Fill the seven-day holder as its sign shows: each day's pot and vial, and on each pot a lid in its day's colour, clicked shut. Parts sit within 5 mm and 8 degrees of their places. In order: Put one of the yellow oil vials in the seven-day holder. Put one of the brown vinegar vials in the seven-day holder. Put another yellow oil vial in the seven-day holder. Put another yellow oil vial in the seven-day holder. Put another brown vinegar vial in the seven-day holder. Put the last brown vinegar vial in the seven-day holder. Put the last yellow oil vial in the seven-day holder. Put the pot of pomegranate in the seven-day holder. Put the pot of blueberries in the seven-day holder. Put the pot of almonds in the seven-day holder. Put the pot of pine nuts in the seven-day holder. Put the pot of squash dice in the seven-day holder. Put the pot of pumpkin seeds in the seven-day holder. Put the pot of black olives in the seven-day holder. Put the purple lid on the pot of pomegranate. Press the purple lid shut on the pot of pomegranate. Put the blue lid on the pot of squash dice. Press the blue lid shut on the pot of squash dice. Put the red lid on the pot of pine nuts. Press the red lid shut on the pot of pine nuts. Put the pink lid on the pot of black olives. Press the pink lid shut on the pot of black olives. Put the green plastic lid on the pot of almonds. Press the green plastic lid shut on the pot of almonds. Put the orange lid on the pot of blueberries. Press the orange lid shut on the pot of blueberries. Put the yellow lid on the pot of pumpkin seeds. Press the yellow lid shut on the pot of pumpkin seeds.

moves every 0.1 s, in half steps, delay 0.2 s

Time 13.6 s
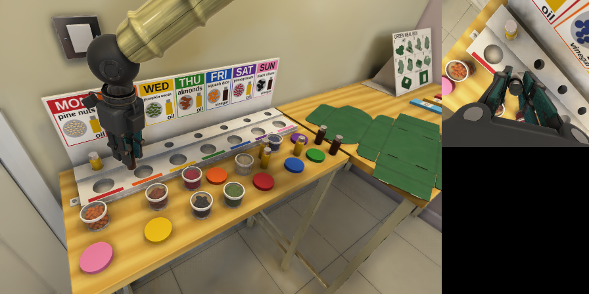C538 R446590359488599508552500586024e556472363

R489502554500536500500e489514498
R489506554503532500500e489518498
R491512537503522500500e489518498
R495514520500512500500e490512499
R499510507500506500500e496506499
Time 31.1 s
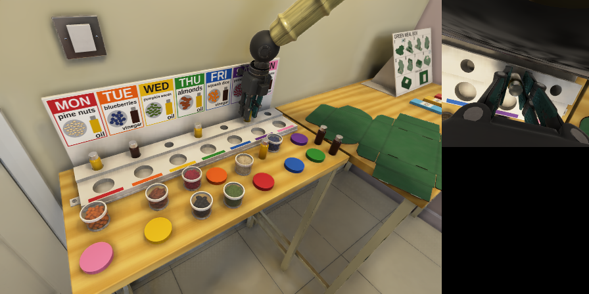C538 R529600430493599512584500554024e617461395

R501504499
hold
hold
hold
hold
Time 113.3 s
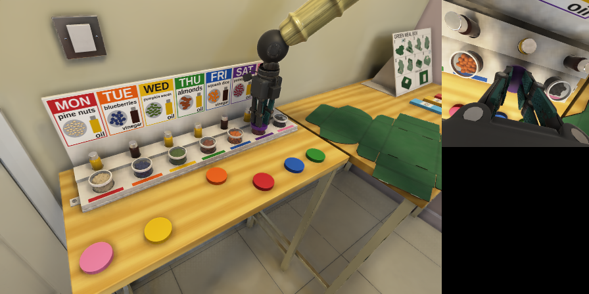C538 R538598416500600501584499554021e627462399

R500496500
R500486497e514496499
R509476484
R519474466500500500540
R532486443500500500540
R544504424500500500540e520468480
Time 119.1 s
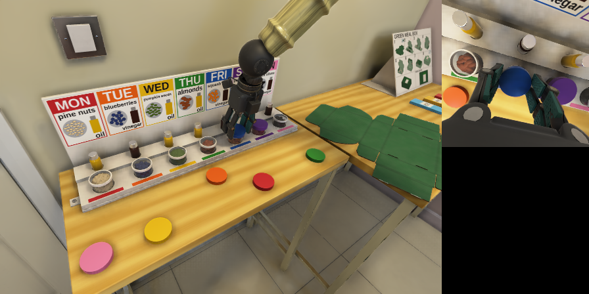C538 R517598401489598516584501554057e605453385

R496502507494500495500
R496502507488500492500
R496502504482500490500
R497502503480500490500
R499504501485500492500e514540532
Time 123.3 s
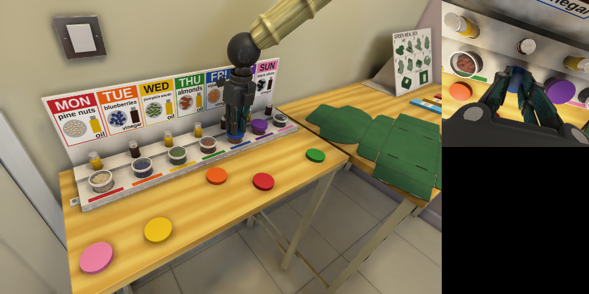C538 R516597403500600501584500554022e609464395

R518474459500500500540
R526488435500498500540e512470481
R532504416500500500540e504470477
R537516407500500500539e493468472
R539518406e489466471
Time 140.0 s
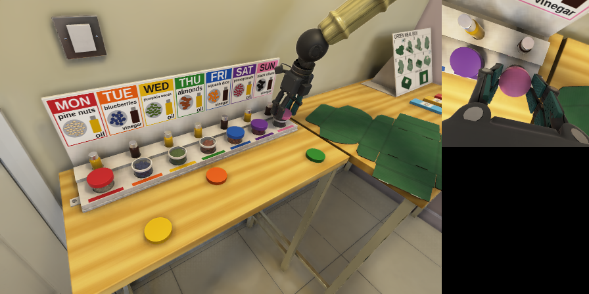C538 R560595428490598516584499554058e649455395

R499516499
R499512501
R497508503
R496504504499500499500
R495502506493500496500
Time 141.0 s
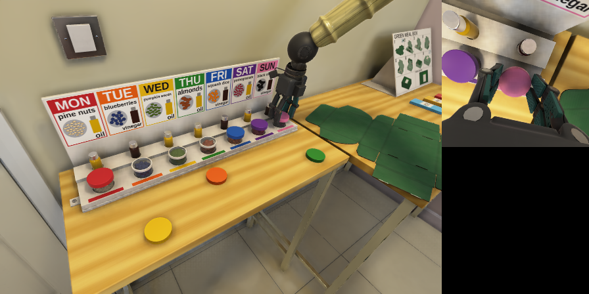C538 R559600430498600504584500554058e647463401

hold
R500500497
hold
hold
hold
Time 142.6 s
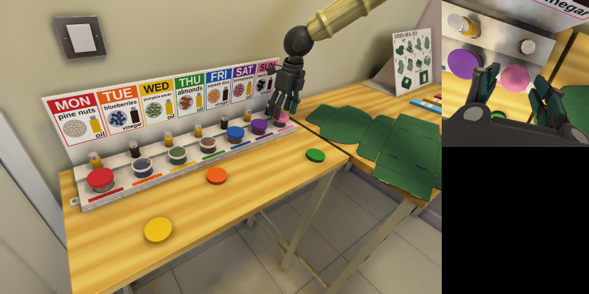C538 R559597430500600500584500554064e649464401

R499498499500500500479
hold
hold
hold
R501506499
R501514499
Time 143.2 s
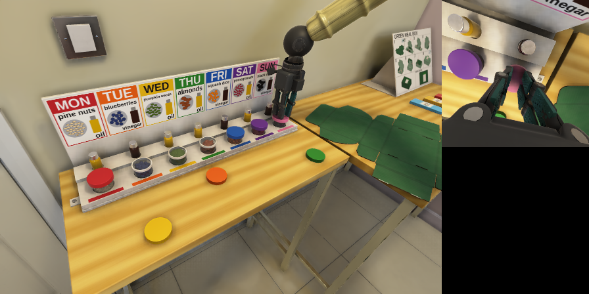C538 R559597430500600500584500554022e649464401

R500520500
R500530500
R500532500
hold
R500520500
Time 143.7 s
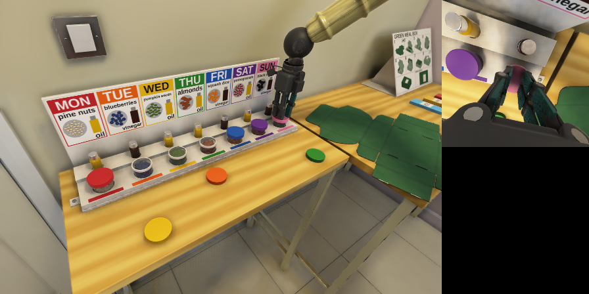C538 R559598430500600501584500554022e648464402

R500510500e506506503
R501506499e506506503
Re503504503
hold
hold
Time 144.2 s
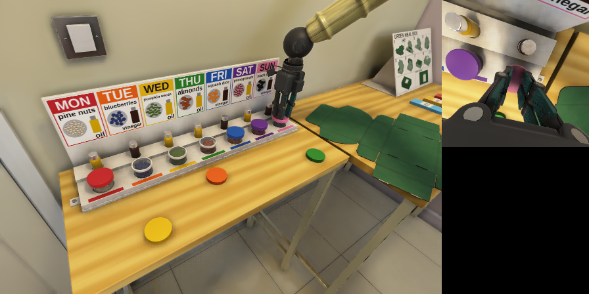C538 R559597430500600501584500554022e648464401

R499496499
R501486496
R508476483
R519474464500500500540
R534486442500500500540e530474481
R543504425500500500540e531476480
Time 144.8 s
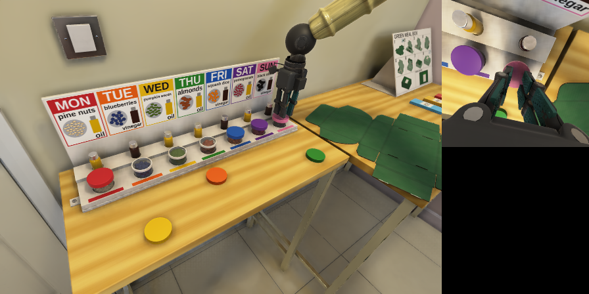C538 R561594426500600500584500554022e651460399

R546514415500500500540e524474479
R548518414e516474479
R548518414e510474480
R546520415e505476480
R540522426e495480485
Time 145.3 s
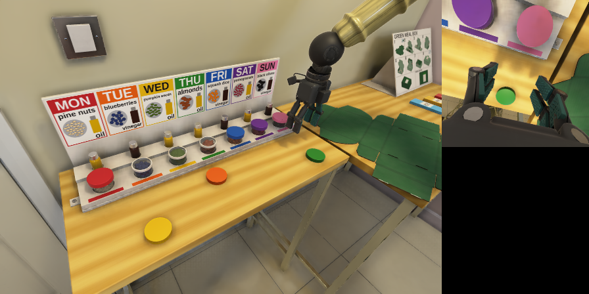C538 R574597404499600501584500554075e657453393

R533526439e485486489
R519524464e483494498
R509520481e486502504
R504510493e492504503
R501504499e499504501
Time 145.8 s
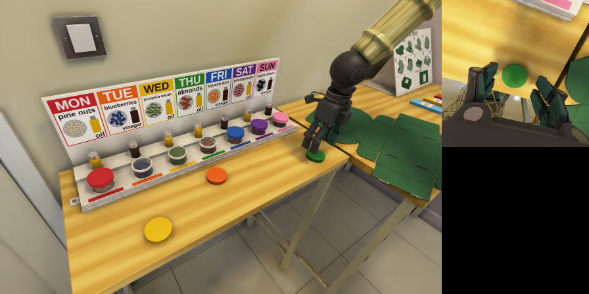C538 R582603391499600501584500554075e654449391

Re501502501
hold
hold
R500510500
R500520500
R499528499e474512511
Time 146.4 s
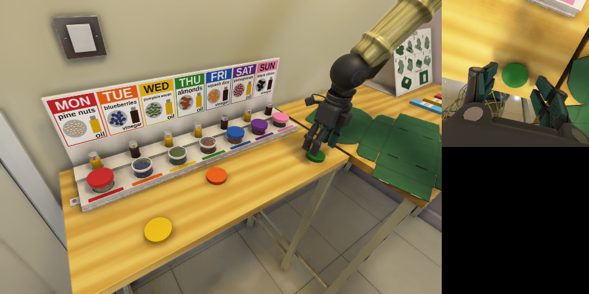C538 R582604390500600500584500554075e654450391

R499530499e474514511
R500524500e478512510
R500516500500500500480e486508506
Re492504503
R501502499
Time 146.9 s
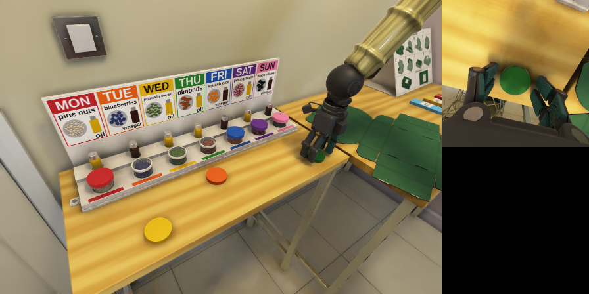C538 R582611391500600500584500554075e647453394

R500500500
hold
R499500499500500500497
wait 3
R497490500
R490478499e510492492
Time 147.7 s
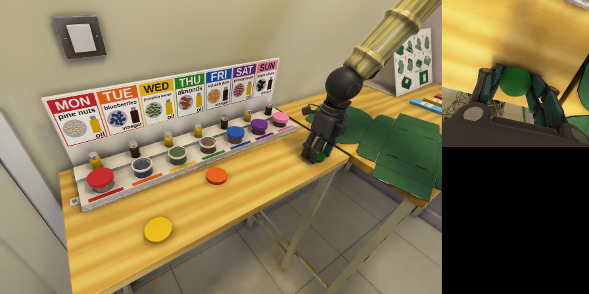C538 R582612390500600500584500554057e647453394

R467470498503500500500e495490490
R440468498
R415470496503500503500
R401476497504500504500e434492492
R398478497506500503500e427496491
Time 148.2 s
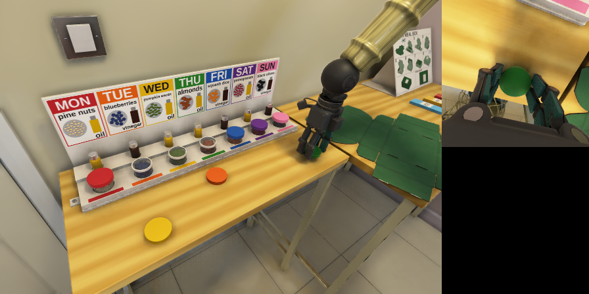C538 R572605390500600502584499554057e642450391

R396478496504500504500e427496488
R396478496506500505500e430496485
R398478497506500505500e431498484
R398478497506500505500e431500481
R398480497506500505500e434502481
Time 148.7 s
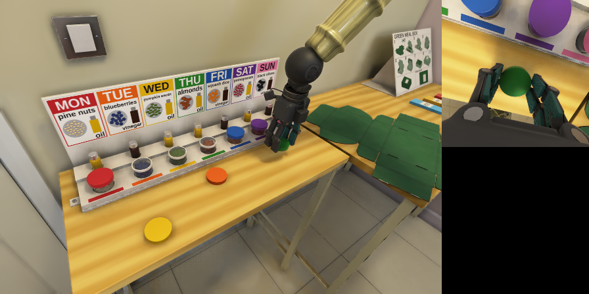C538 R547600389497600506584499554057e625449389

R395478497506500505500e432504480
R395478497506500505500e434506481
R398480497506500505500e434510481
R401484497507500504500e435514479
R409494496506500505500
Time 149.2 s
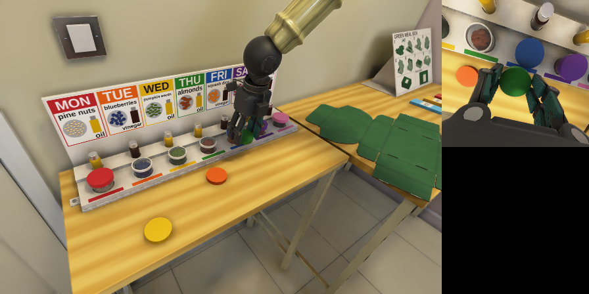C538 R515593388493599512584500554057e602451382

R422506497504500504500
R452516500
R479518500
R494510500
R500502500
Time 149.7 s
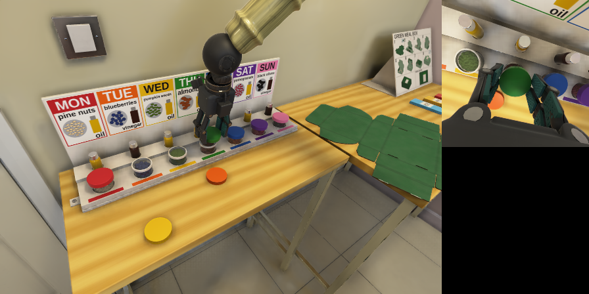C538 R496594387491598516584499554057e590455379

hold
hold
R500508500
R500518500500500503500
R500518500
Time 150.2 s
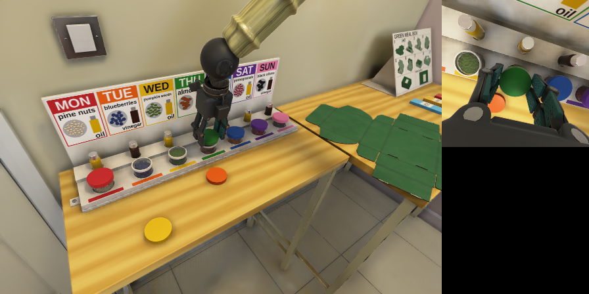C538 R495595387491598516584499554057e588456379

R500512500500500500500e496510507
R497506503
R497504506499500499500
R496504507493500496500
R496502504488500492500
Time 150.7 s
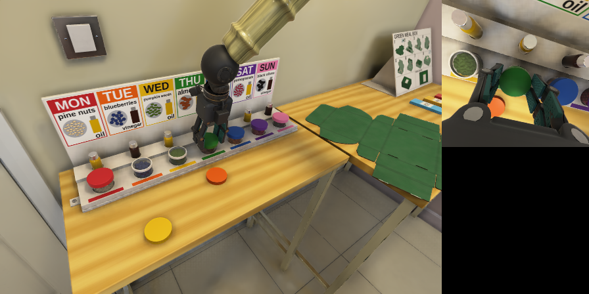C538 R495599387490598516584500554057e587458380

R497502506482500490500
R497504506481500488500
R497504503484500491500
R499504499491500495510
R500502497
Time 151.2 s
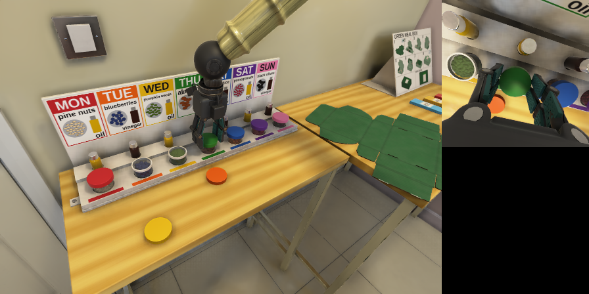C538 R494600389499600502585500553057e590469389

hold
hold
hold
hold
R500486500
R500476500
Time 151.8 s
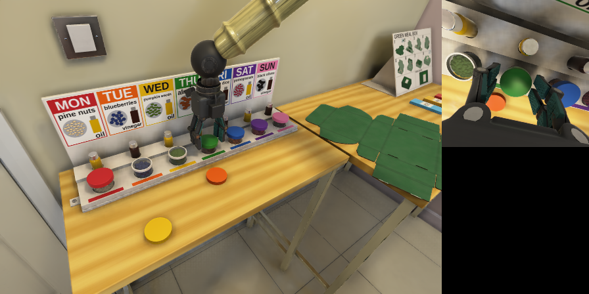C538 R494600389500600500585500553068e590469390

R501480499
R501494499501500501500
R500500500
hold
hold
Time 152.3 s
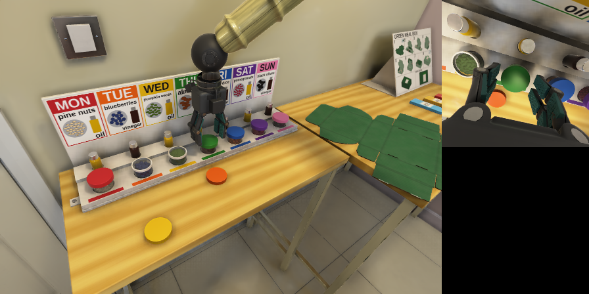C538 R494597389499600501585500553068e591467389

R500498500500500500460
R500498500500500500460
R499500499500500500460
R499500499500500500470
hold
hold
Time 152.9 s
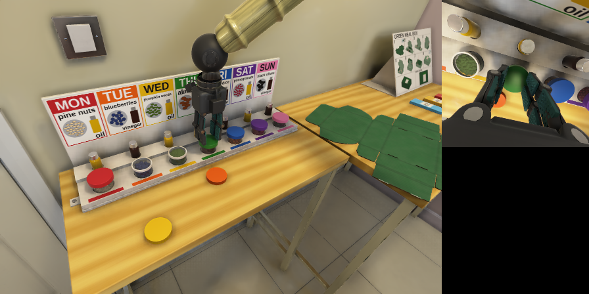C538 R494597389499600501585500553027e591467389

R501504499e502506504
R501510499e499508504
R500518500e495510503
R500526500e489514503
R500532500e489516503
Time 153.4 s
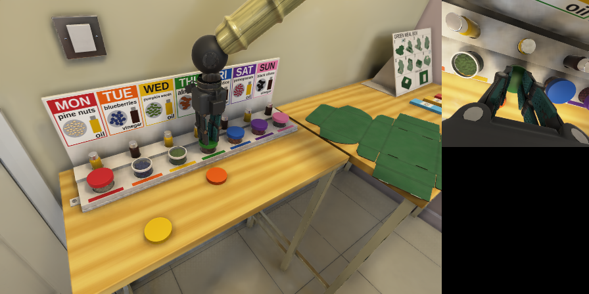C538 R494597389499600501585500553022e591468389

R500534500e489516503
R500528500e493514505
R500514500e499506501
R500508500e501502501
R500506500
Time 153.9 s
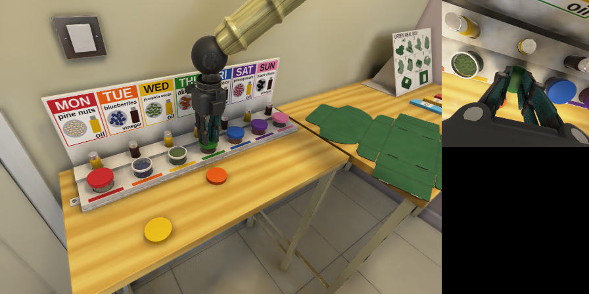C538 R494598389499600501585500553022e591468389

hold
hold
R500494500
R500484497
R506478478
R512482454500500500540
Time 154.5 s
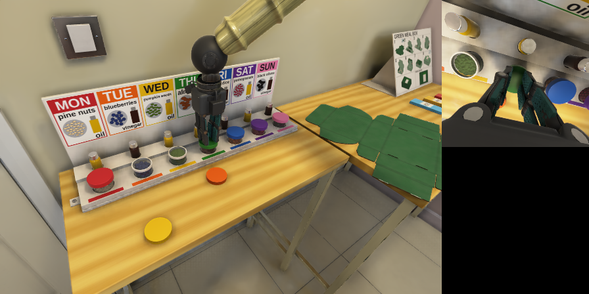C538 R494597389500600501585500553022e592467389

R519500428501498499540e495474479
R525522412501500499540e484480475
R524534414500500500540
R520536427500500500517
R513532453
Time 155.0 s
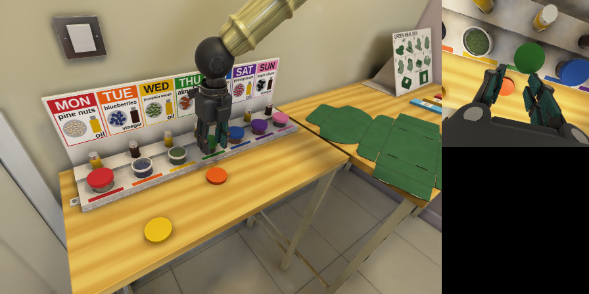C538 R499597372500600501584500553062e589460382

R507526477
R503514494
hold
hold
hold
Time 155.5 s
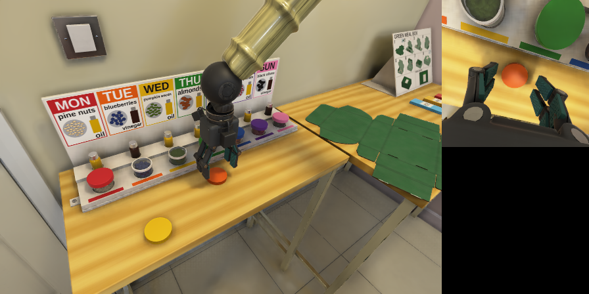C538 R502604364500600501585500553075e584460379

R499510499
R499520499
R499530499e489520509
R500530500e489520509
R501524501e489514503
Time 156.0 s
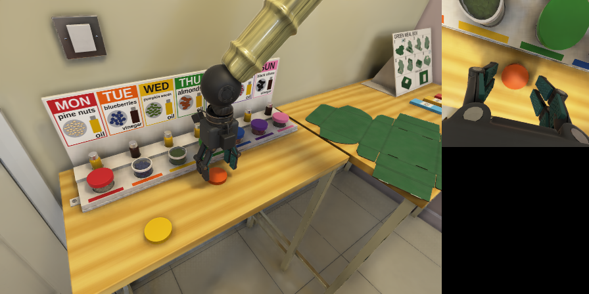C538 R501606363500600501584500554075e583461379

R500516500499500501480e492508500
R499508499e497504500
Re497502500
hold
hold
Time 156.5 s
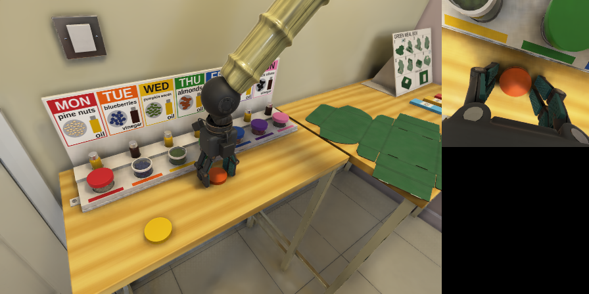C538 R501612363499600501584500553057e581465380

hold
R500500500500500500497
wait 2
R500488500
R496476499
R476458497503500500500
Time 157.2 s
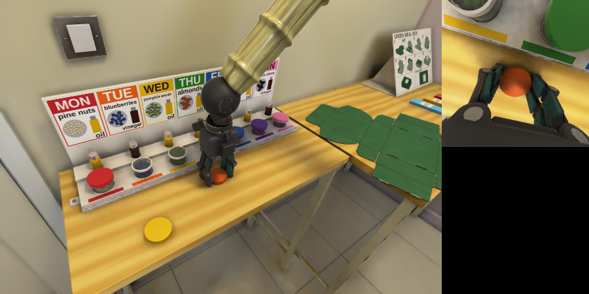C538 R501612363499600500585500553057e581464380

R455448497504500501500e496484483
R430448494507500504500e482490476
R412454493509500505500
R400460491509500505500
R398468491510500507500
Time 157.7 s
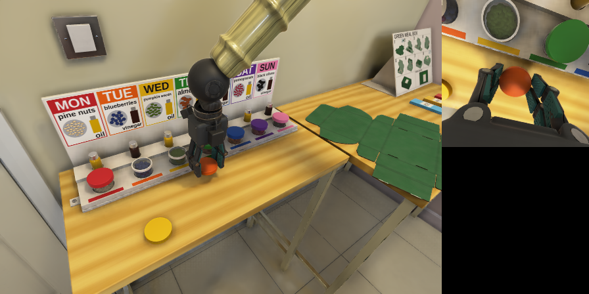C538 R492601363498600504585500553057e580461377

R398474491512498508500e443512459
R400480491510500507500
R409494494507500507500
R422504494506500505500
R450514496504500504500
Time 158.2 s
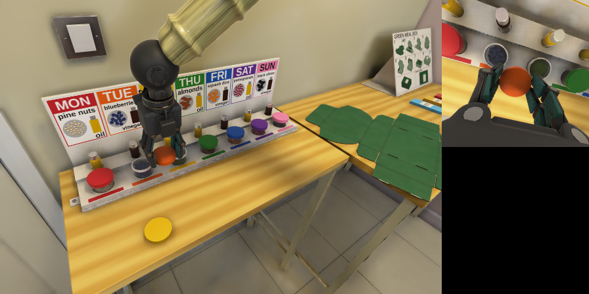C538 R462592360492599513585499553057e562465363

R476518497
R493514499
R500506500501500501500
hold
hold
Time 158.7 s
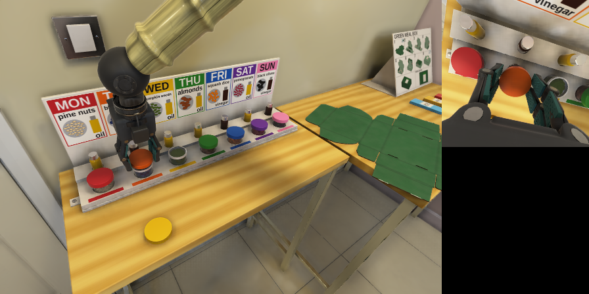C538 R452595359490598516584500554057e556469360

hold
hold
R501500501
hold
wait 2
R500508500
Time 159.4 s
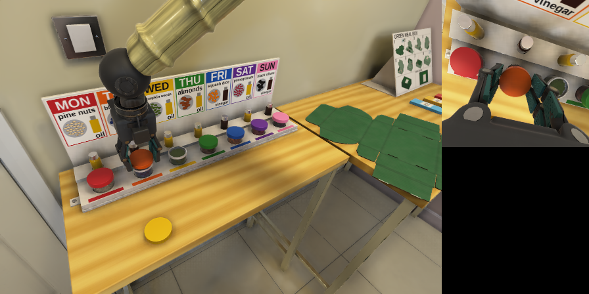C538 R452595360490598516584500554057e556469360

R500518500e497512506
R500518500
R499512501
R497506503
R496504504497500500500
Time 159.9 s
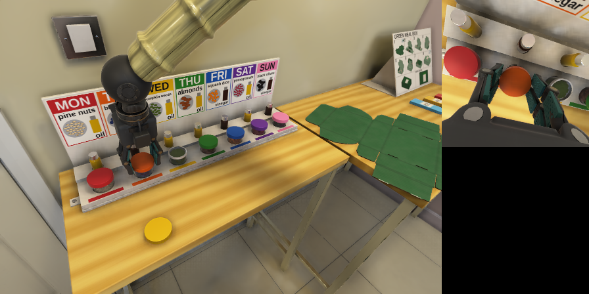C538 R452598360490598516584500554057e555471360

R495502506493500496500
R496502507488500492500
R497504506482498490500
R496502504481500488500
R499504501485500492500
